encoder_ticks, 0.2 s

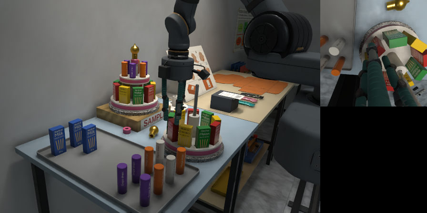R joints 4 12 33 127 -5 22 -75, 503 -95 126, 0 0 -100, 79 -61 0, 38. Torso joints 792. Base. Camera 103 573 447, 53 -77 -34, -82 -58 4
2098,2184,2429,3495,1988,2302,1198,38,792,0,0,2048

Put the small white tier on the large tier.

2111,2160,2417,3388,1950,2441,1173,52,792,0,0,2048
